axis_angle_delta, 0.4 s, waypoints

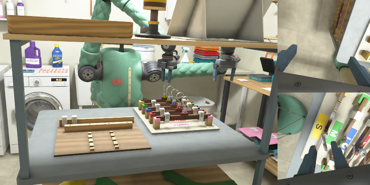R 471 204 193, -2 3 -100, 79 61 0, 31. L 515 565 208, 0 0 -100, 0 -100 0, 110. Base. Camera 1830 -344 500, -93 26 -26, 26 97 5

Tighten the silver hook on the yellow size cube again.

right position: 0.0 0.1 -6.2; rotation: -0.64 -0.40 0.65 2.5
left position: 0.1 0.0 0.0
base: 0.0 0.0 0.0
